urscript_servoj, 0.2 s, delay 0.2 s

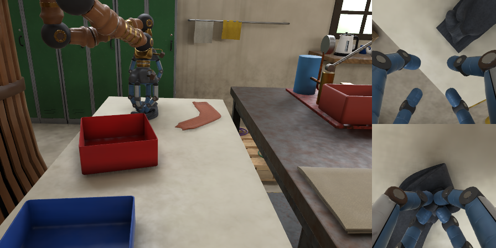R joints -42 43 -59 42 34 -83 -91, 404 315 36, 3 -20 -98, -99 15 -6, 11, tips 0 -16 177, 14 -2 176, 0 15 176, -17 0 176. L joints 24 -5 23 107 2 -102 59, 355 559 102, 0 0 -100, 27 -96 0, 65, tips 0 42 179, 42 0 178, 0 -43 179, -42 0 179. Torso joints 611. Camera 740 -857 442, -11 92 -36, 99 13 3
servoj([-0.7264, 0.7485, -1.0347, 0.7329, 0.5975, -1.4416, -1.5960]) # right
rq_move(241) # right
set_thumb([0.000, -0.016, 0.177]) # right
set_index([0.014, -0.002, 0.176]) # right
set_middle([0.000, 0.015, 0.176]) # right
set_ring([-0.017, 0.000, 0.176]) # right
servoj([0.4198, -0.0922, 0.4064, 1.8695, 0.0366, -1.7788, 1.0310]) # left
rq_move(170) # left
set_thumb([0.000, 0.042, 0.179]) # left
set_index([0.042, 0.000, 0.178]) # left
set_middle([0.000, -0.043, 0.179]) # left
set_ring([-0.042, 0.000, 0.179]) # left
set_torso([0.611])

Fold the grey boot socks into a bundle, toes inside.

servoj([-0.8024, 0.8166, -1.0004, 0.6367, 0.6339, -1.4331, -1.6143]) # right
rq_move(213) # right
set_thumb([0.000, -0.025, 0.179]) # right
set_index([0.025, 0.000, 0.179]) # right
set_middle([0.000, 0.025, 0.179]) # right
set_ring([-0.025, 0.000, 0.179]) # right
servoj([0.4184, -0.0947, 0.4043, 1.8726, 0.0370, -1.7792, 1.0346]) # left
set_thumb([0.000, 0.043, 0.178]) # left
set_ring([-0.042, 0.000, 0.178]) # left
